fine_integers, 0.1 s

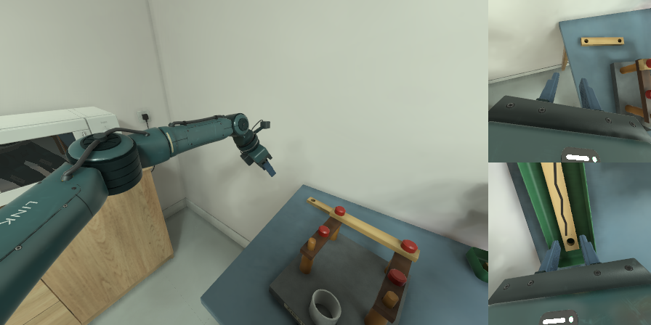R 447 -639 48, -8 -13 -99, -86 51 0, 38. L 657 -33 177, 28 -50 -82, -87 -49 0, 40. Base. Camera 121 7 476, 89 7 -45, 8 -100 0
44663,-63864,4758,14933,-26097,1130,3813,65703,-3331,17736,23618,-13786,7464,3971,0,0,0

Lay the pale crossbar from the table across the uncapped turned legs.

45170,-62841,8189,14994,-26327,912,4513,65699,-3333,17739,23619,-13787,7464,3971,-10,2,0
